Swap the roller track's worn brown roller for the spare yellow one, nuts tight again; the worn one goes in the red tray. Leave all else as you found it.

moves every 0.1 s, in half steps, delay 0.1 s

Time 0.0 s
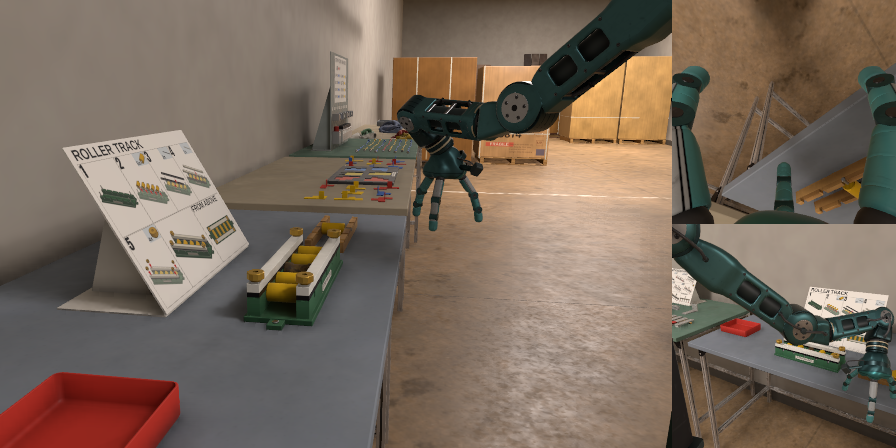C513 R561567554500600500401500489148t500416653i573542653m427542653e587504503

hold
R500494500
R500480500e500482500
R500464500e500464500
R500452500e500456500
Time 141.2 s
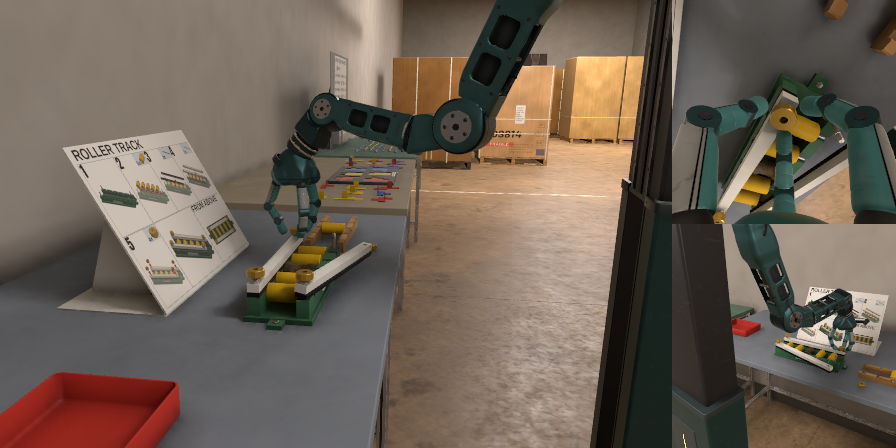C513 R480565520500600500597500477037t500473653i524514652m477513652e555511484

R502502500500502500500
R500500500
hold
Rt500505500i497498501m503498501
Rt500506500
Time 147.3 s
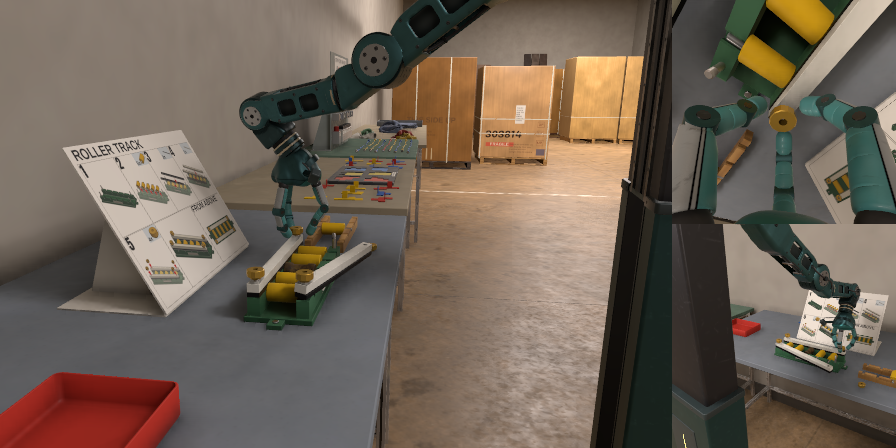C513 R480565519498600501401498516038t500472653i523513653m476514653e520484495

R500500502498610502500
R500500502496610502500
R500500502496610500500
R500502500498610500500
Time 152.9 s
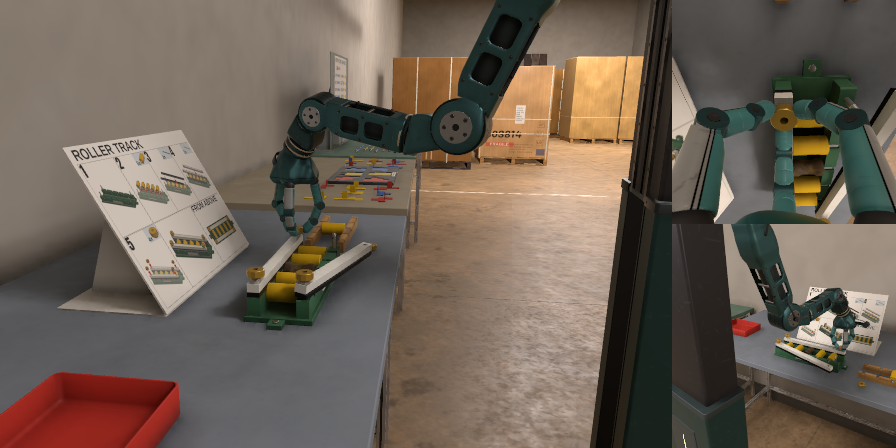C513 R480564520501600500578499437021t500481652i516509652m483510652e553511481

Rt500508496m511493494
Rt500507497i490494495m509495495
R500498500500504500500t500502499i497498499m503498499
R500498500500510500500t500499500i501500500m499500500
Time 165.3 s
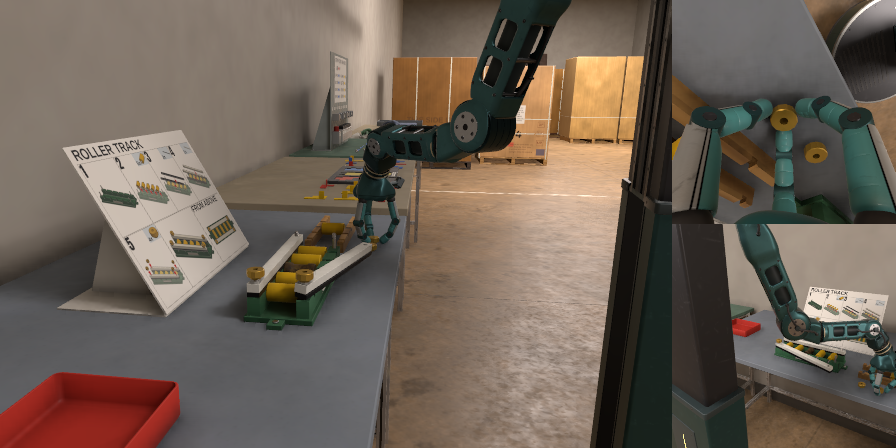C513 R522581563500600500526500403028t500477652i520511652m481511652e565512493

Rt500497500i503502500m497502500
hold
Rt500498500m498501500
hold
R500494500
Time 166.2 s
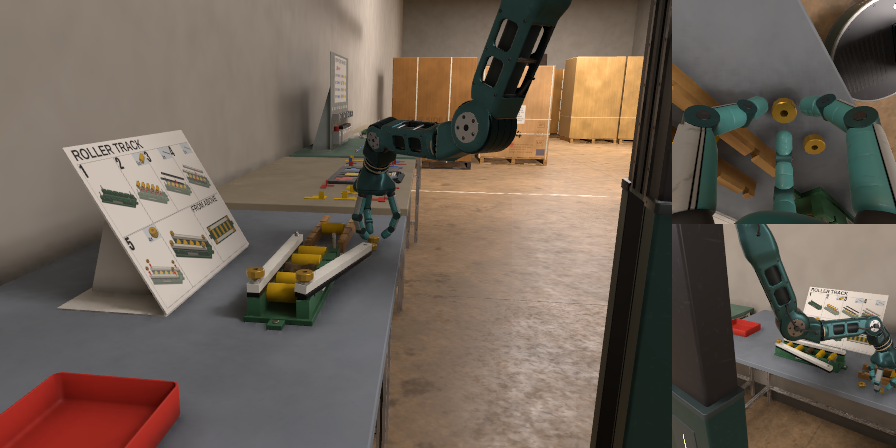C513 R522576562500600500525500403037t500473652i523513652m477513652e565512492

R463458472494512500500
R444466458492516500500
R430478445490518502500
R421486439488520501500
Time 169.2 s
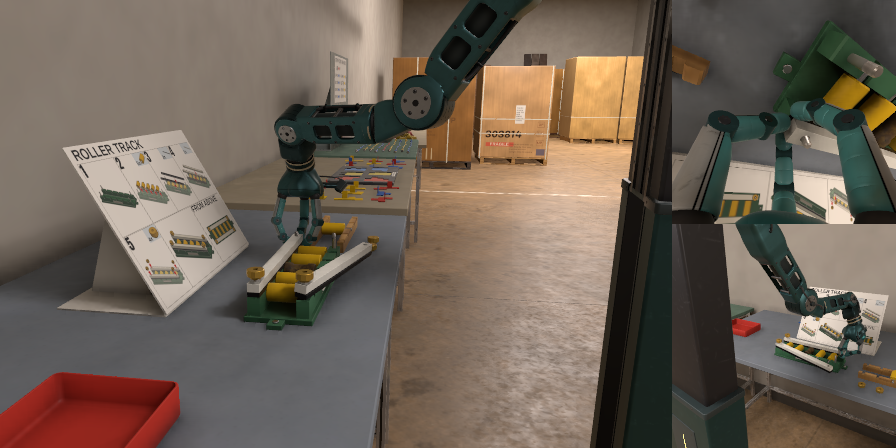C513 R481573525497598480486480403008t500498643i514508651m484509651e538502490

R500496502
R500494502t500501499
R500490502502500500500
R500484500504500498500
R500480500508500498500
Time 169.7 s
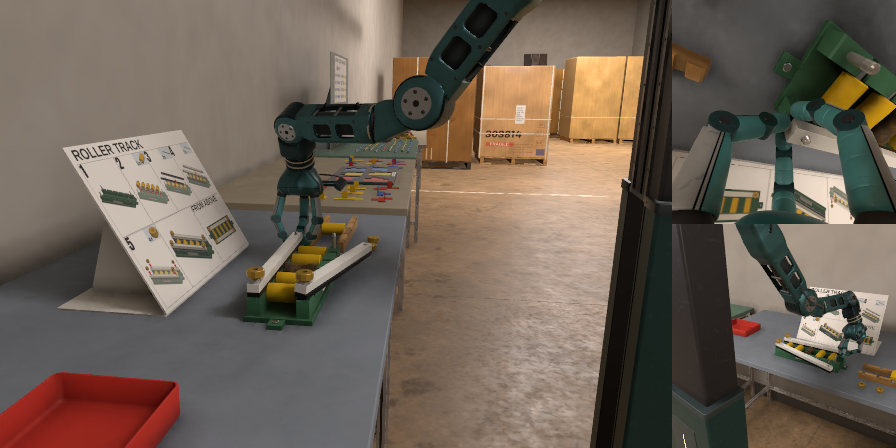C513 R481572525497598481486480403008t500498643i514508651m484509651e539502490

R500476500508500498500
R502474498508500498500
R500474498508500498500
R500476500508500500500
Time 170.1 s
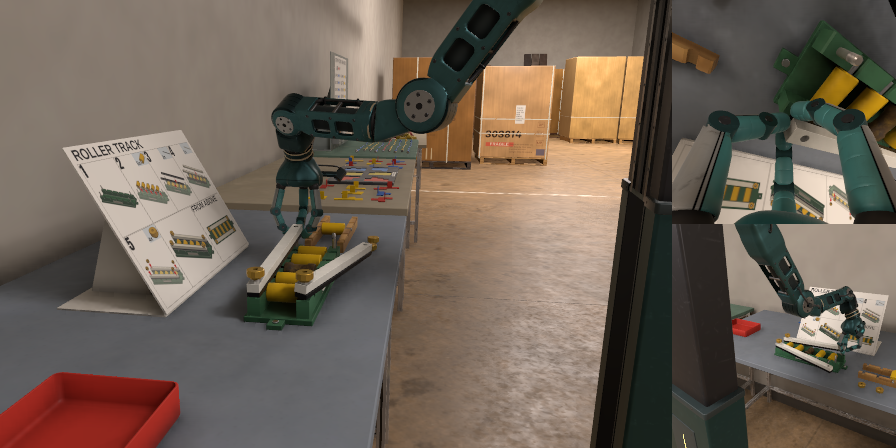C513 R481567525498599487485487402008t500498643i514508651m484509651e539503488

R500480500506500500500
R500484500504500498500
hold
R496492502502498500500
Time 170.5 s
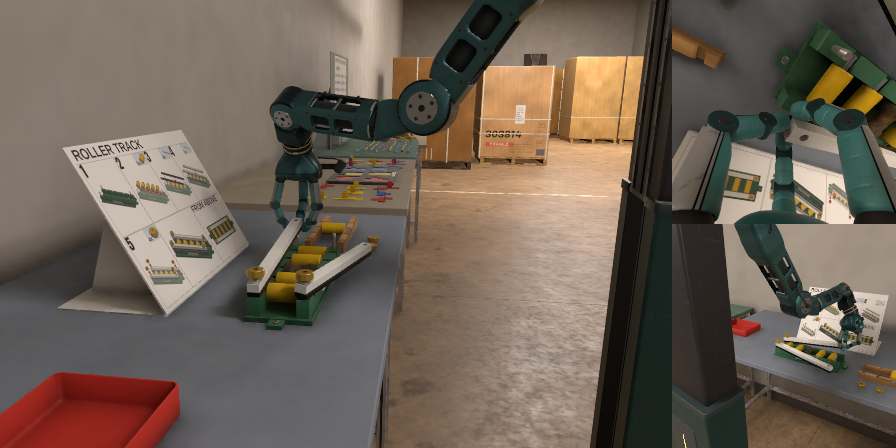C513 R481564524499600491485491402008t500497643i515508651m484509651e540504487

R492492502502496500500
R492494502500496500500
R494494502
hold
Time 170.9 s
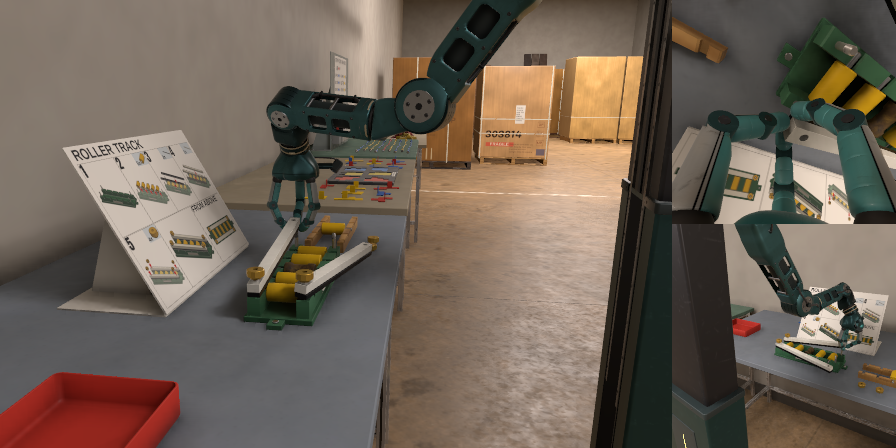C513 R479564524499600491487491401008t500497643i515508651m484509651e539503487

hold
hold
R496494502500498502500
R490494504500496502500
R486494503500494500500
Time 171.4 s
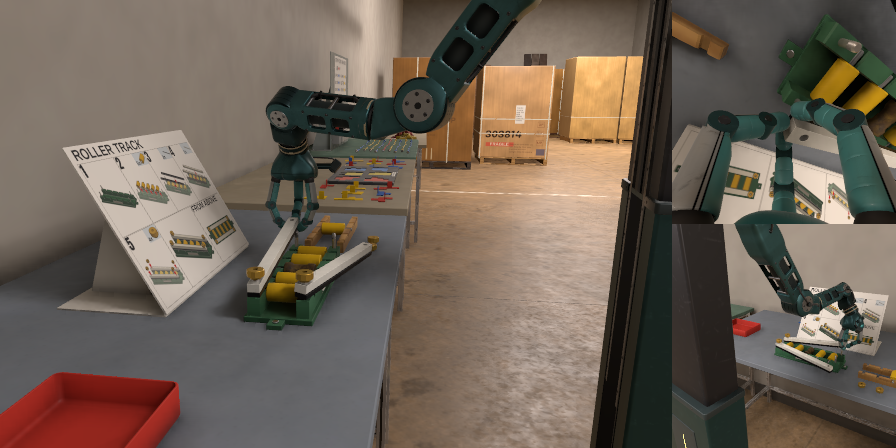C513 R478564525499600491488491401008t500497643i515508651m484509651e538503487

R480496503500492500500
R474500505498490500500
R472504505496490500500
R476514505494490500500
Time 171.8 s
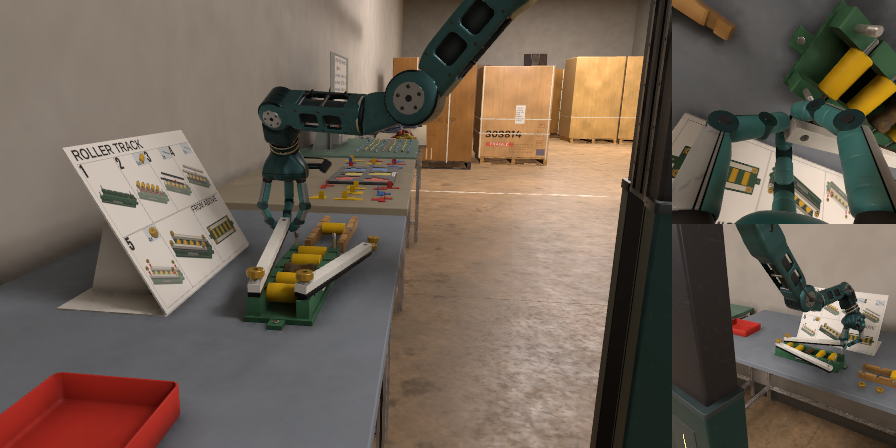C513 R473564525500600490495490401008t500498643i515508651m484509651e534500488

R480522505490490502500
R484526505490492502500
R486528505490494500500
R490524504492496500500
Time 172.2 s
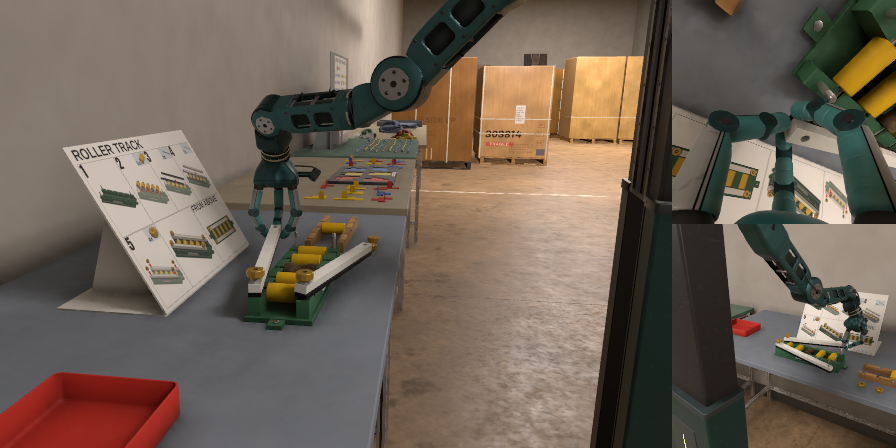C513 R469569526500599484501484401008t500498643i515508651m484509651e529494492

R496518502492498500500
R500512502
R502508502496500500500m525486484
hold
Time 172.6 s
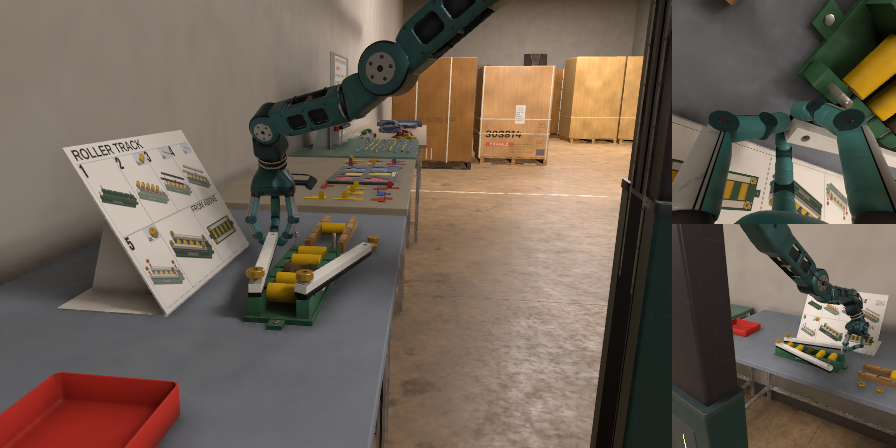C513 R468573526501598479503479402008t500498643i515508651m484509651e523488495

hold
R502500500
Rm525486484
Ri481490488m519490488
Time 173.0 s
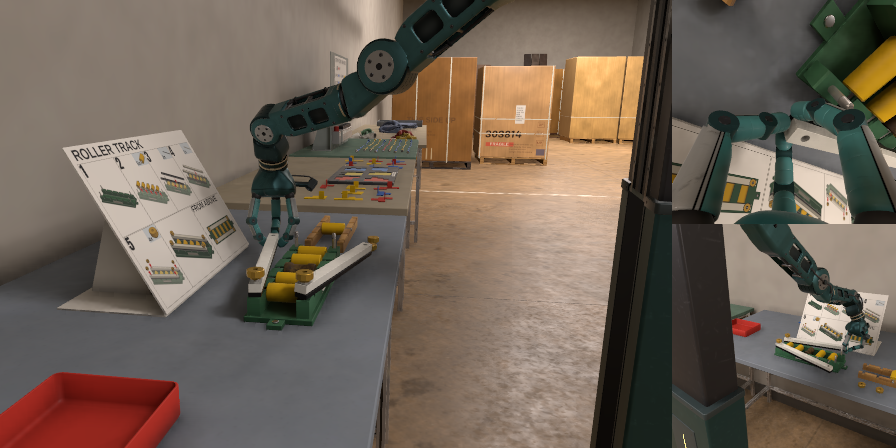C513 R468573526501598479503479402008t500498643i514508651m484509651e523487496

R500500502i493496497m507496497
Rt500499500i501500500m499500500
Rt500498500
Rt500497500i501501499m499501499
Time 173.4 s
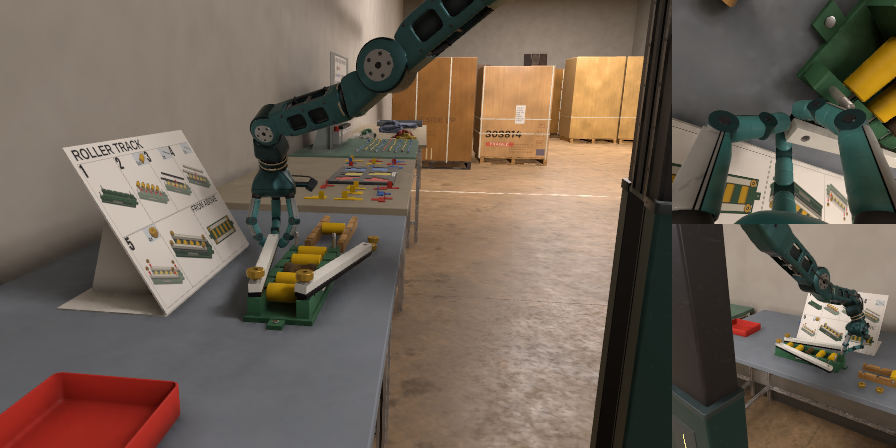C513 R468573526501598479503479402011t500498643i516509652m483510652e523486496

Ri501501499m499501499
Rt500492503i505503500m496502500
Rt500484507i508505501m492504501
Rt500482507m494504501
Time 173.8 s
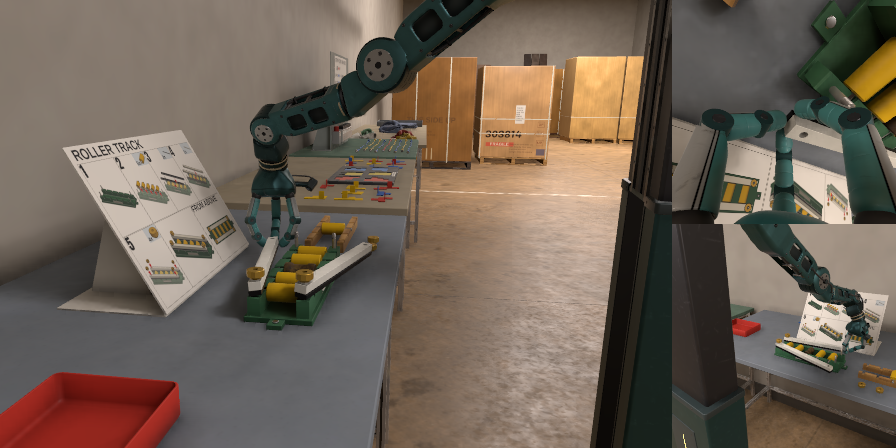C513 R468573526501598479503479402020t500491645i519511652m480512652e523486496

Rt500485506m497502501
Rt500491503i505503501
hold
Rt500498501i505503501
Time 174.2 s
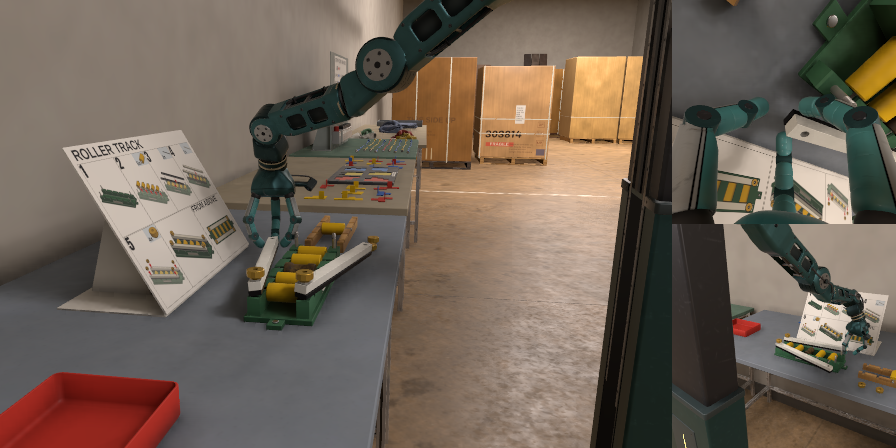C513 R467573526501598479503479402037t500473652i522513652m475514653e522486496

hold
R504498496t500499500i506503501
R504490496
R504480496i506503501
R502468496
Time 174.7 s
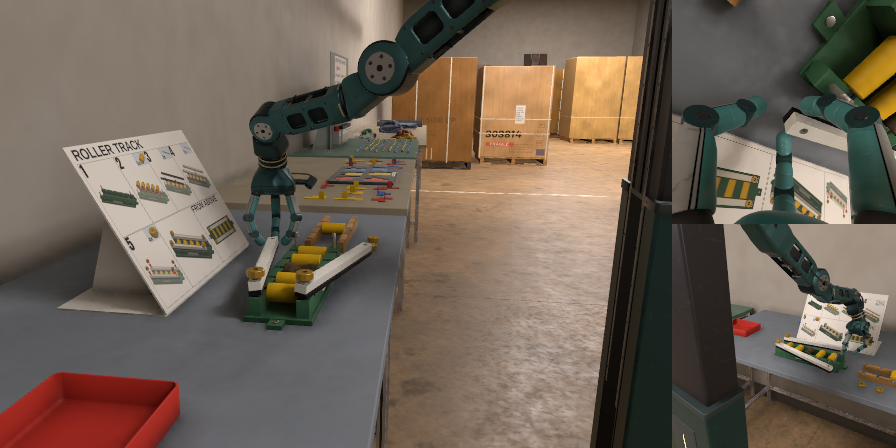C513 R467572526501598479503479402040t500472652i524514652m475514653e523488496

R504460494500504502500i505503501
R509454478506514506500i502501501
R516456457510526508500i498499500
R525470431509534512500i497498499
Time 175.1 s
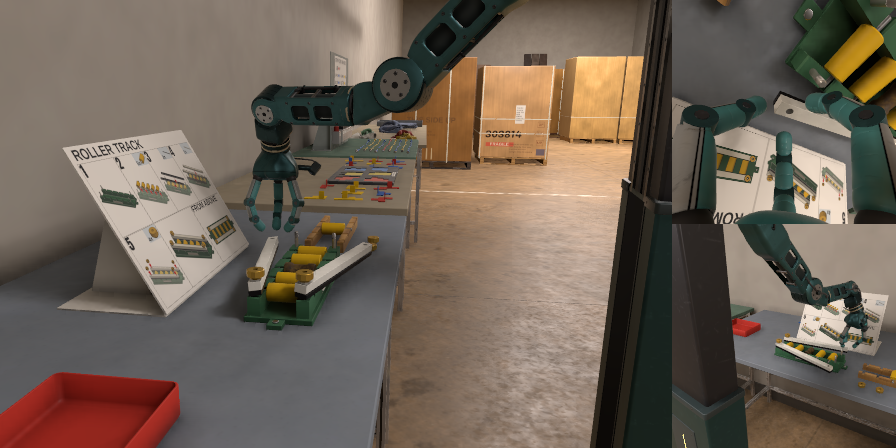C513 R469563523497598482496481402043t500471652i529517653m475514653e529494492

R530484411509540516500i497498499
R534494401509542518500
R534500399509544518500
R534508399505544520500
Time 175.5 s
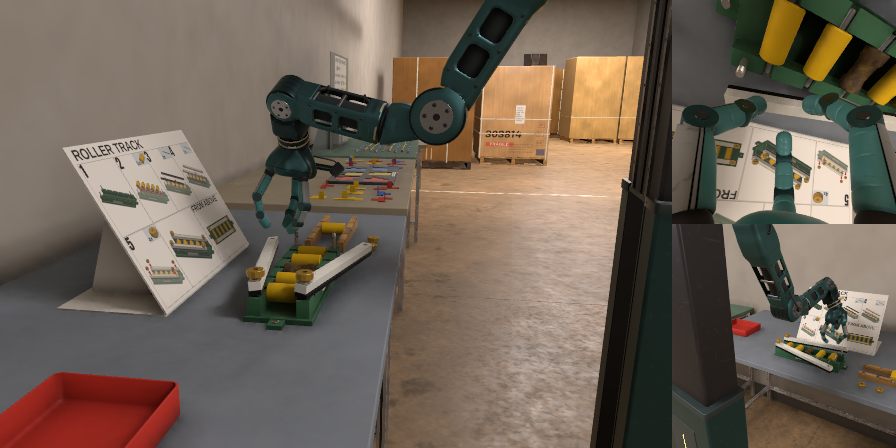C513 R475559505480598492470487406041t500471652i525515652m475514653e543507479

R532514405503542522500
R527528423501536520500
R520542443501530516500
R509548468499520512500
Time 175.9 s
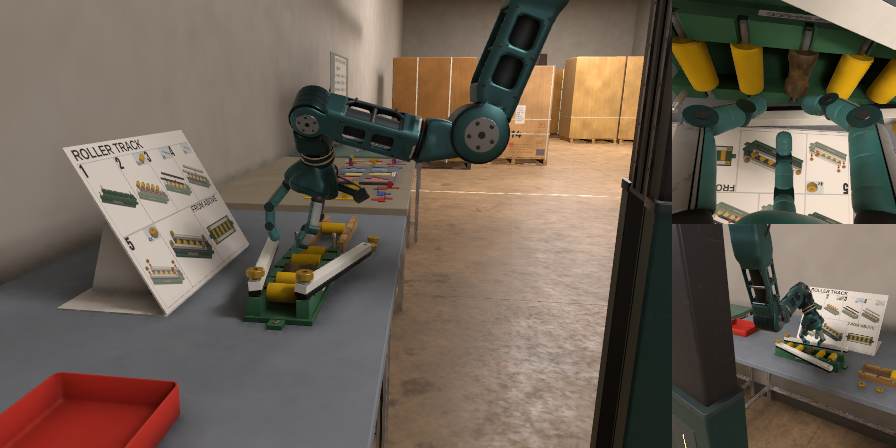C513 R481563487465593504446483417041t500471652i525515652m475514653e556513469

R503546488
R500538498498502502500
R500526500
R500514500
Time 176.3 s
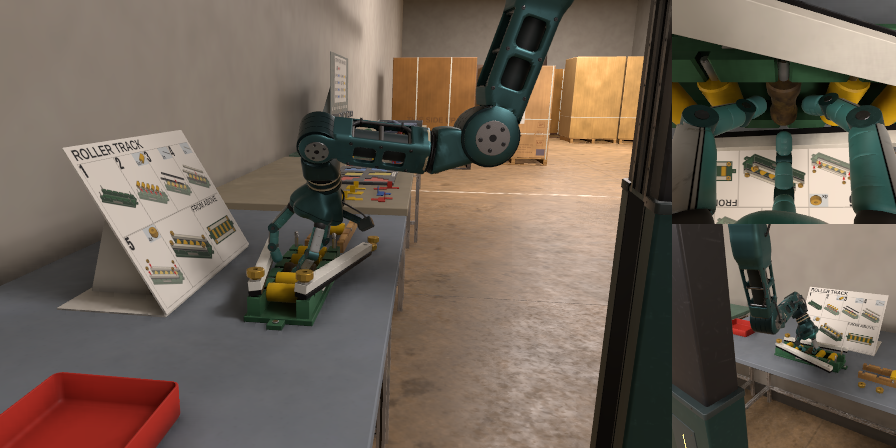C513 R481572484461592506442480421040t500471652i524514652m475514653e560514468

hold
hold
Ri503502501
Rt500502500i503502501m503498500
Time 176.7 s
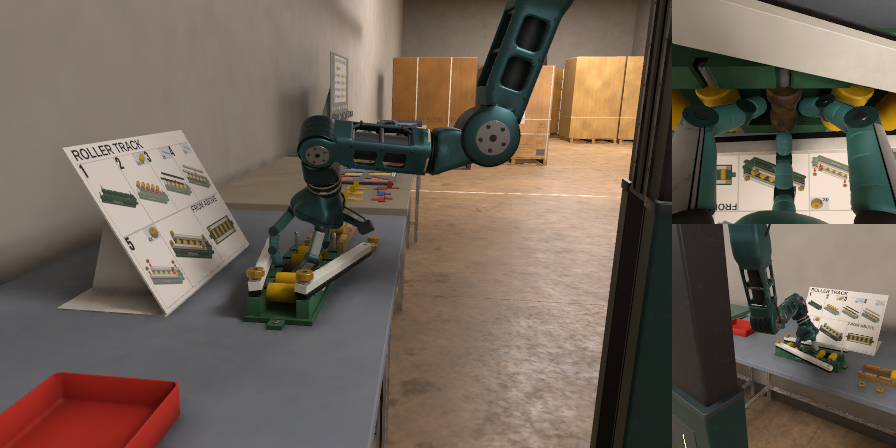C513 R482573484461592505442480421039t500471652i522513652m475514653e560514468

Rt500508500i502501501m505497500
Rt500504501m505497500
Rm505497500
Rt500502499i498499500m503498499
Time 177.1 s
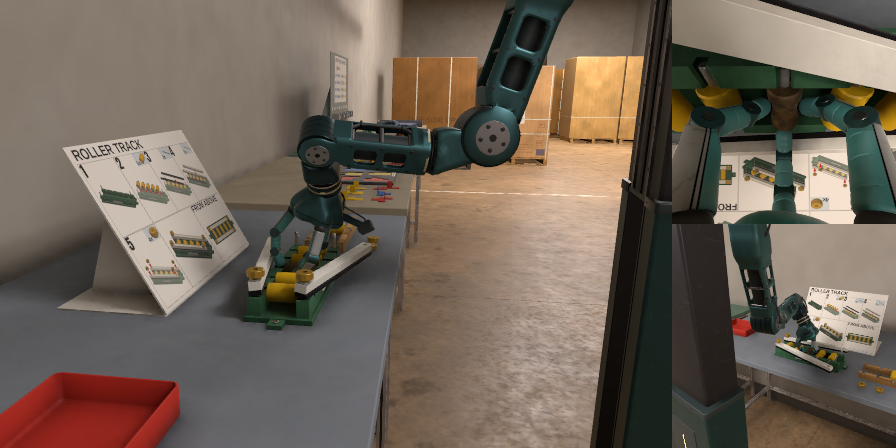C513 R482573484461592505442480421033t500476653i523513652m479512653e560514468

Rt500506497i494497498m506497497
Rt500509496i490494496m510494495
Rm510494495
R500500500
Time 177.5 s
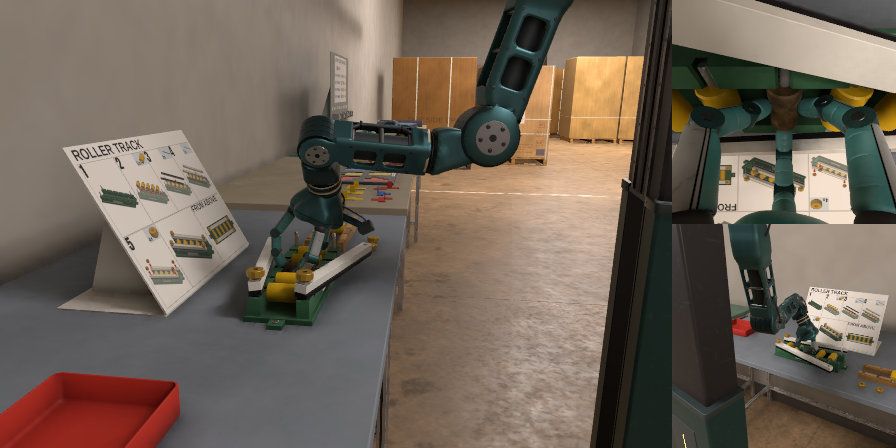C513 R482573484461592505442480421030t500477652i521512652m481511652e560514468

R500494500t500508497
R500486500i491494496
R500476500
R500468500
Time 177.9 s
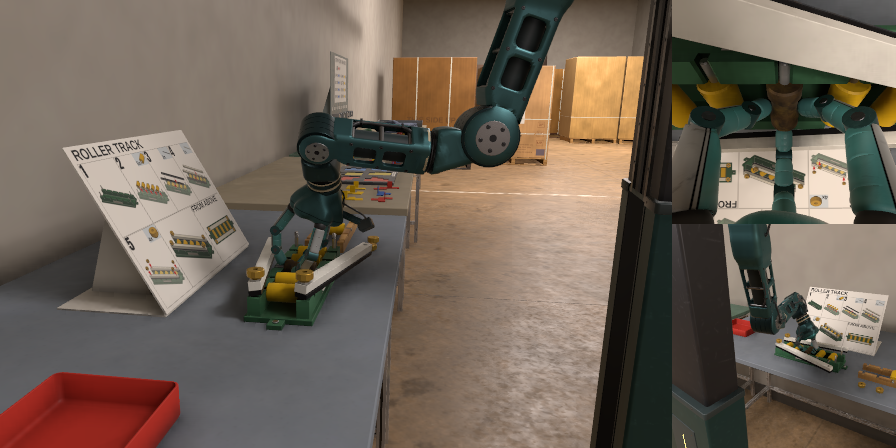C513 R482571484461592505442480421029t500477652i521512652m482511652e560514468

R500460500
R500454500
R500450500
R500452500i491494496m508496497
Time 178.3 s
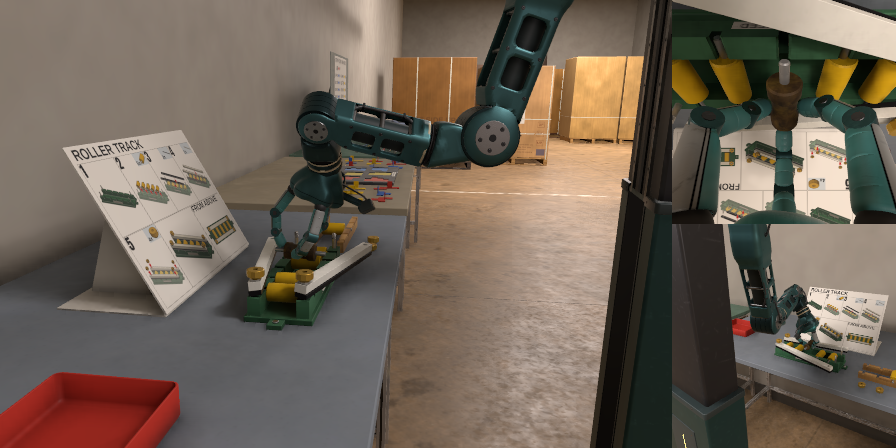C513 R482563484461592505442480421029t500477652i521512652m482510652e560514468

R498458500
R498468500i491493496
R500482500i491493496
Ri491493496
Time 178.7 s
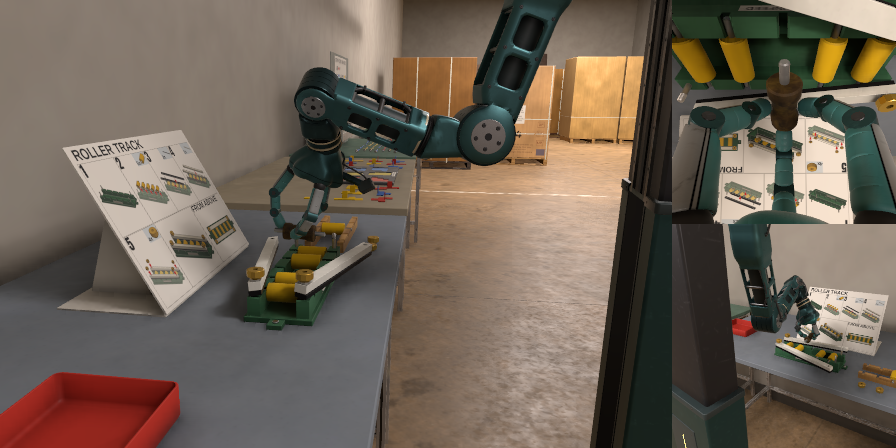C513 R481554484461592506442480421029t500477652i521512652m482511652e558514468

Ri491493496
Ri491493496
Ri491493496
Ri491493496 B501500504
Ri491493496 B502500512
Ri491493496 B503500522
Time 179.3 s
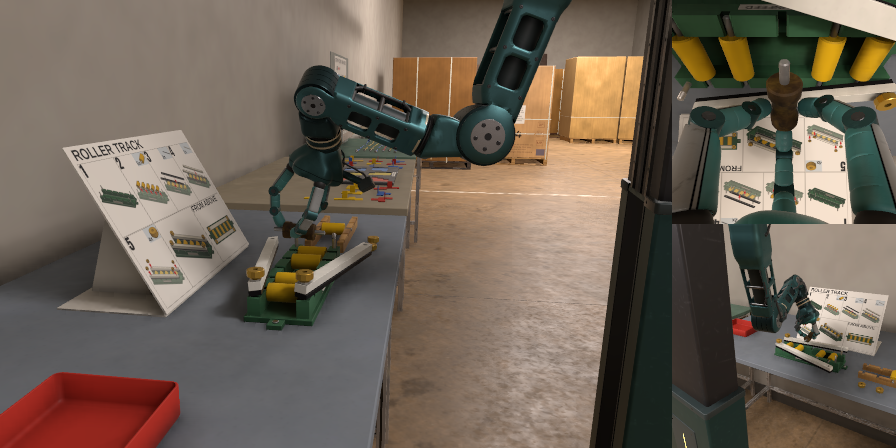C513 R481554483461592505442480421029t500477652i521512652m482511652e558514468

Ri491492496 B505500531
Ri491492496 B506500538
R498500498i491492496 B507500546
Ri491492496m507496497 B509500554
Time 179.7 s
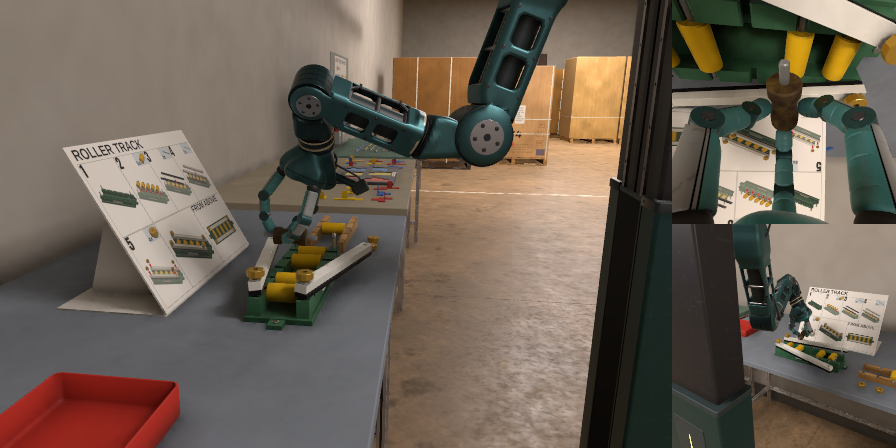C513 R478554472461592501450480416029t500477652i521512652m482511652e556514465

Ri491492495 B510501560
R500500498i491492495 B511501565
Ri491492495 B511501570
Ri492492496 B512501574
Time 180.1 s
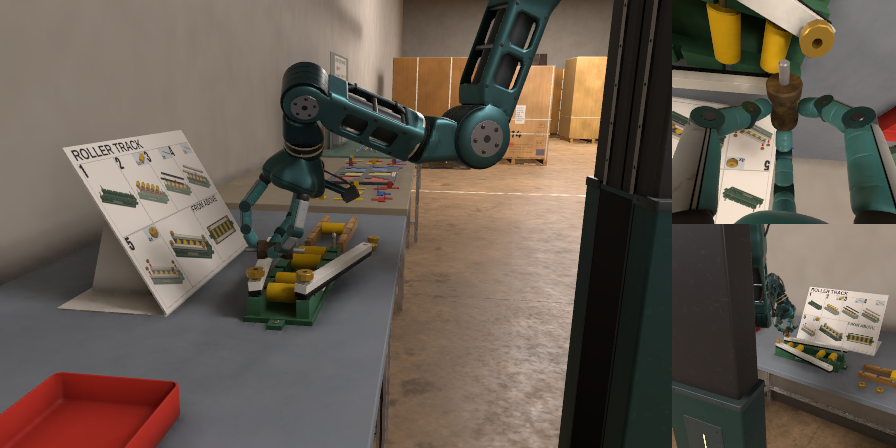C513 R474554449461592494467480408029t500477652i521512652m482511652e552514457

Ri492492496 B512501578
Ri491492495 B513501581
Ri491492495 B513501582
Ri491492495 B514501584
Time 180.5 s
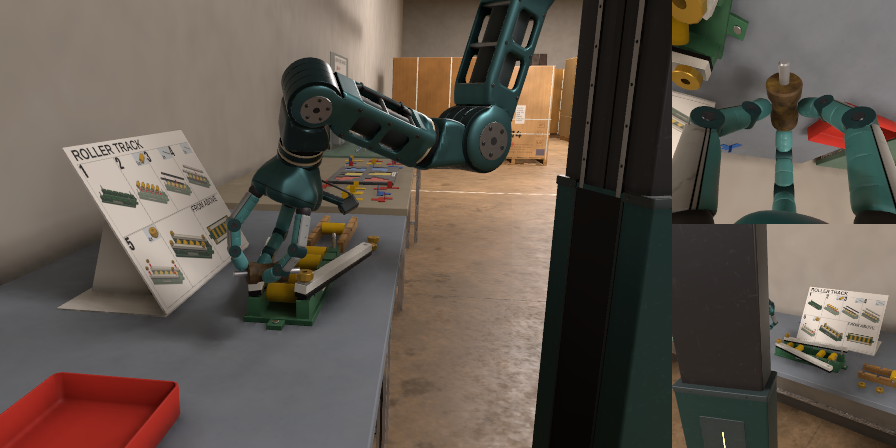C513 R475554421464592485489480403029t500477652i521512652m482511652e549514447

Ri491492495 B514501583
Rt500509496i491492495 B513501582
Ri491491495m506496497 B513501580
Ri491491495 B512501577
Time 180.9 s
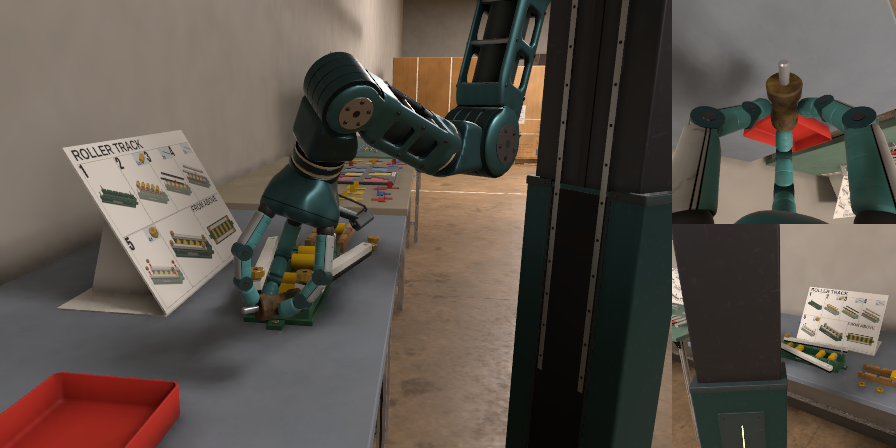C513 R484554392468592477513480403029t500477652i521512652m482511652e549514435

Ri491491495 B512501572
Ri491491495 B511501567
Ri491491495 B510501562
Ri491491495 B509501556
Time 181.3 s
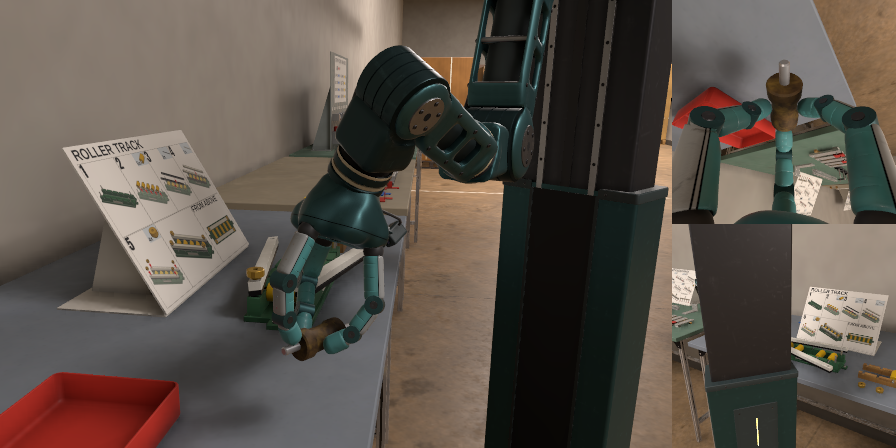C513 R497554369474592471534480408029t500477652i521512652m482511652e551514425

Ri491491495m506496498 B508501549
Ri491491495 B507501541
R500500502i491491495 B505500533
Ri491491495 B504500525
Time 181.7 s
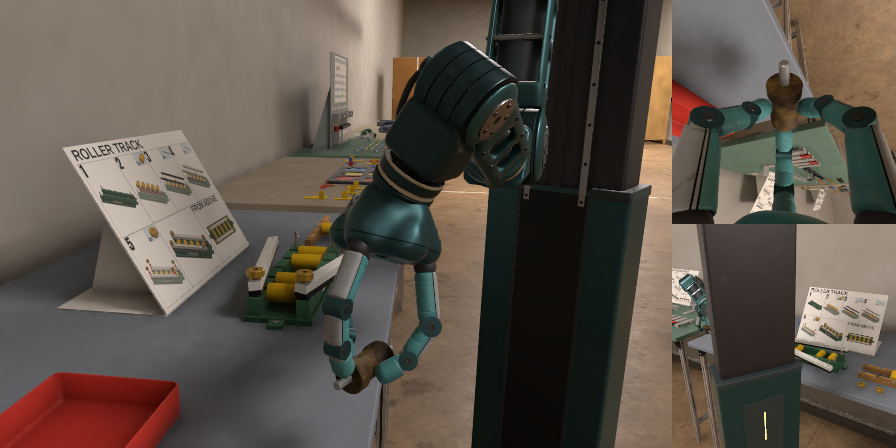C513 R508554356478592467546480414029t500477652i521512652m481511652e554514419

R498498502i491491495 B503500516
R498498502i491491495 B501500507
Ri491491495
Ri491491495
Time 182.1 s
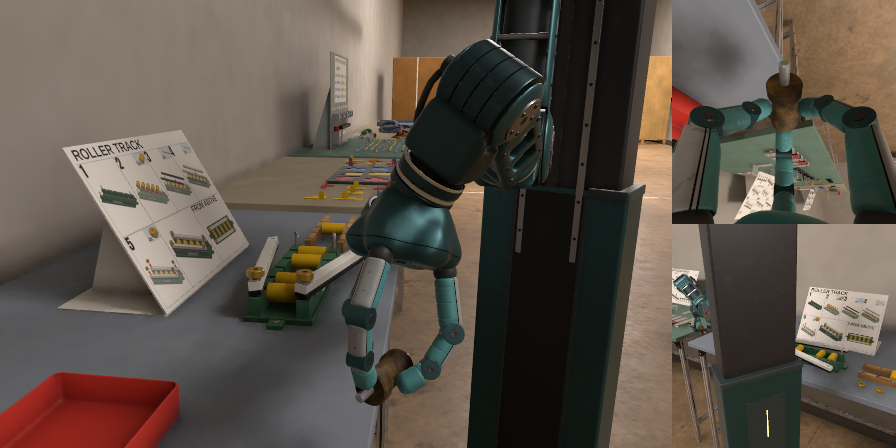C513 R511554353480592466550480415029t500477652i521512652m481511652e555514417

Ri491491495
Ri491491495
R500500500i491491495m506496498
Ri491491495
Ri491491495
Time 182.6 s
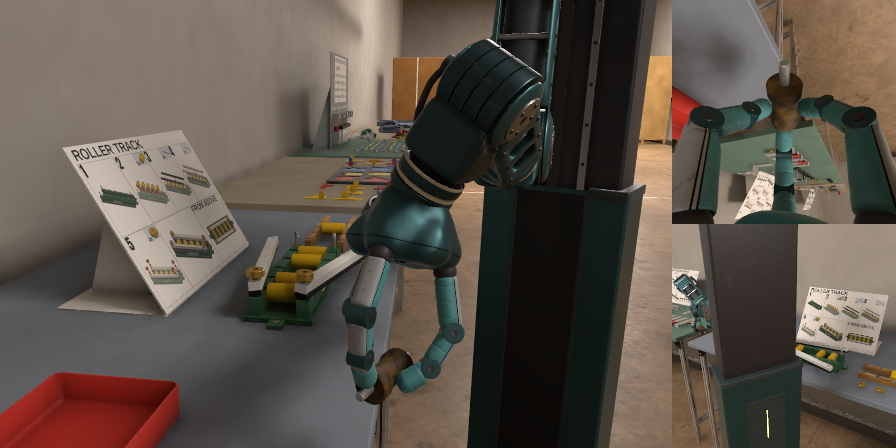C513 R511554353480592466550480415029t500477652i521512652m481511652e555514417

Ri491490495
Ri491490495
Ri491490495
R492500502i491490495
R480500503i491490495
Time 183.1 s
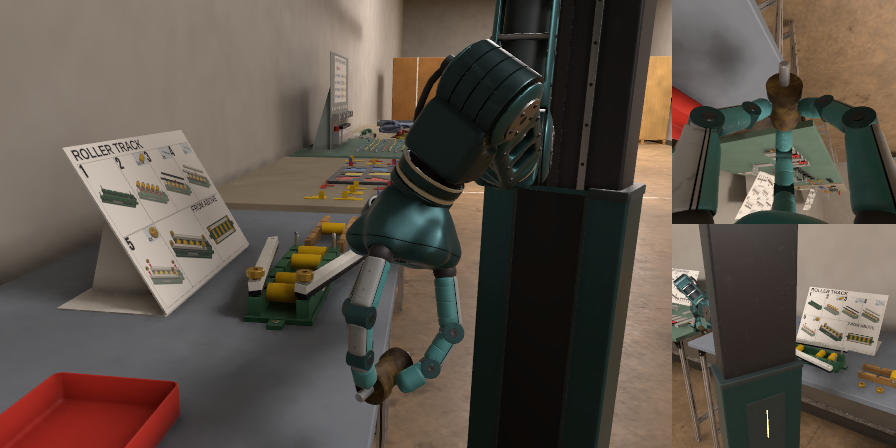C513 R511554353480592466550480415029t500477652i521512652m481511652e555514417

R466502505500498500500i491490495
R454504506i491490495
R439504511500498500500i491490495
R425504513500496500500i491490495m505496498
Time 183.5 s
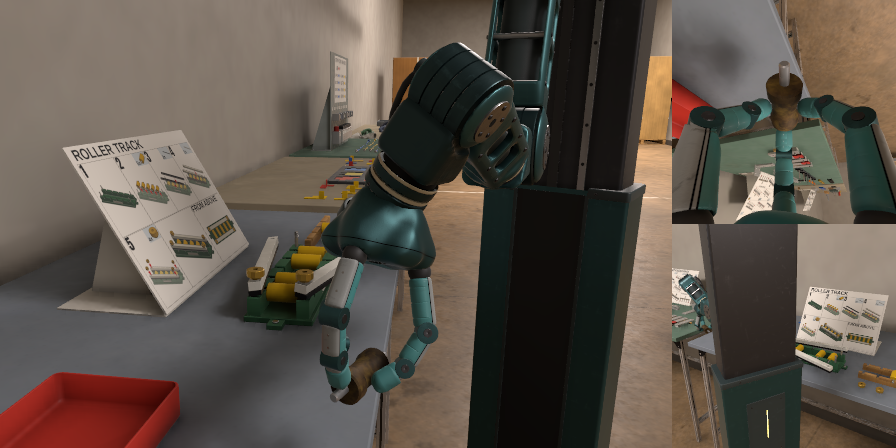C513 R504555354480592466550480416029t500477652i521512652m481511652e553513416

R411504514i491490495
R401506516502496500500i491490495
R395506518502496500500i491490495
R391506517500496502500i491490495
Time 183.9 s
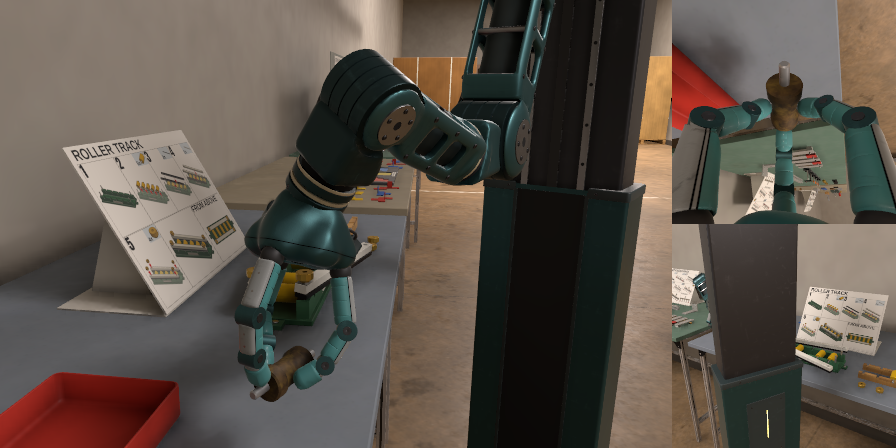C513 R486556357482592466553480417029t500477652i521512652m481511653e545511414

R391506517500496502500i491490495
R393506517500496500500i491490495
R395508518500496500500i491490495
R399512516500496502500i491490495
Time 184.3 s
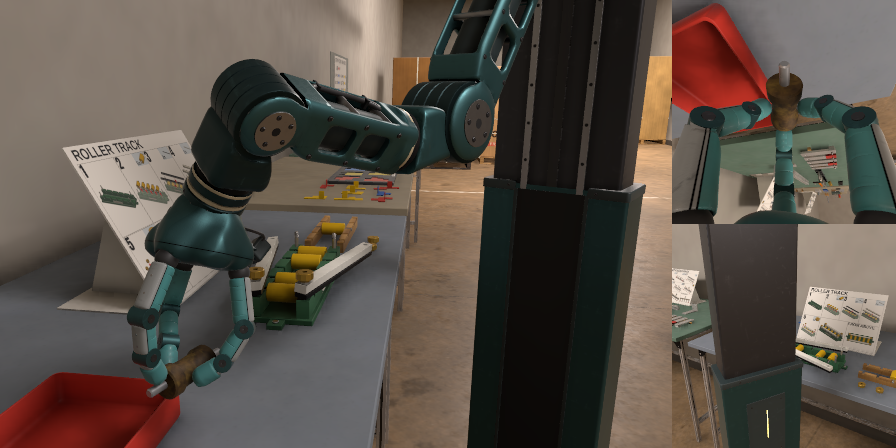C513 R462558361483592466555480419029t500477652i521512652m481511653e531505410

R411518514502496502500i491490495
R425524511502496502500i491490495
R450530508i491490495
R474534503i491490495
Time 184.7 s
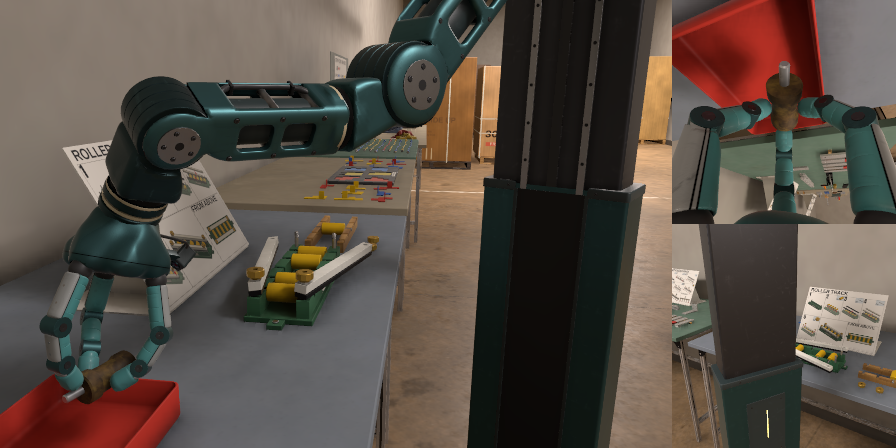C513 R443562364484593466558481421029t500477652i521512652m481511653e516494407

R490530502i491490495
R498524500i491490495
R500514498500500500500i491490495
Ri491490495
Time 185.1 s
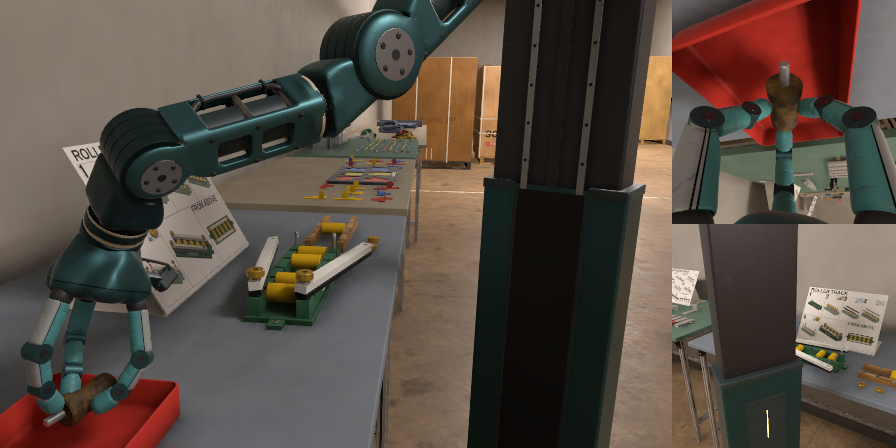C513 R439569365484593466558481421029t500477652i521512652m481511653e510488404

Ri491490495
Ri491490495
R502500502i491490495
R502508500i491490495e504512502
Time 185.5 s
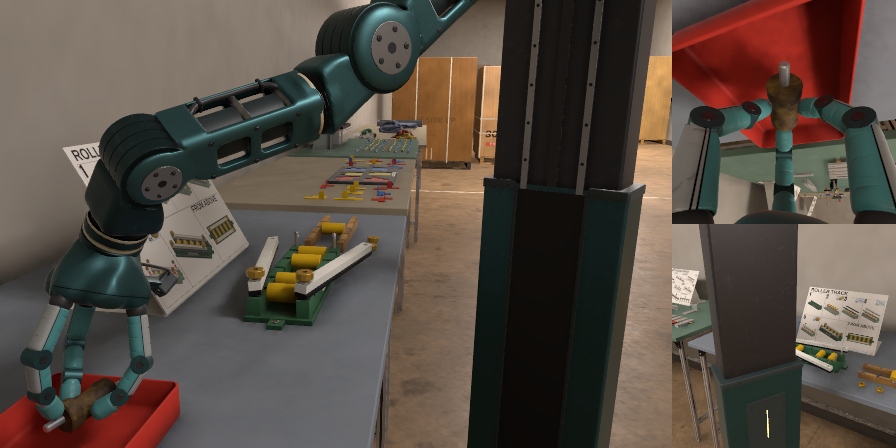C513 R439569365484593466558481421029t500477652i521512652m481511653e509486404

R500522500i491490495e502526502
R500534500i491490495e502536500
R498534500i491490495e502536502
R498524500i491490495e500526500
